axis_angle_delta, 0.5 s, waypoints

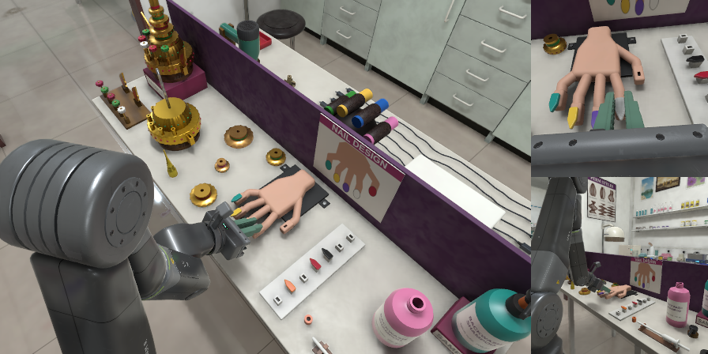R 510 109 68, 79 -21 -57, -26 -97 0, 12. Base. Camera 216 -161 792, 47 37 -80, 59 -81 -3

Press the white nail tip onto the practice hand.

position: 0.0 0.0 -0.4; rotation: 0.43 -0.65 0.63 0.1; gripper: 0.0
base: -0.1 0.0 0.0
